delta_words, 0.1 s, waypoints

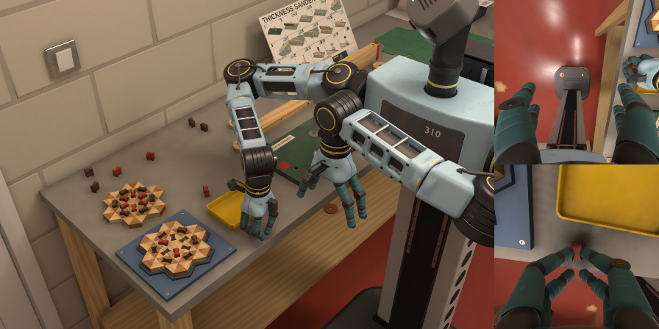R -1 974 980, 0 100 0, 59 0 81, 7, tips 19 -11 131, 19 12 131, -19 11 131, -19 -11 131. L 150 756 838, 0 100 0, -70 0 71, 112, tips 19 66 131, 19 -66 131, -19 -66 131, -19 66 131. Base. Camera 1001, -2 61 79, 100 3 0

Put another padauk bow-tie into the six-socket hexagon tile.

R left 1 up 17 tipaway 0 close 7t500503498i500495498m500495498r500505498 L right 0 tipaway 0 B501500500
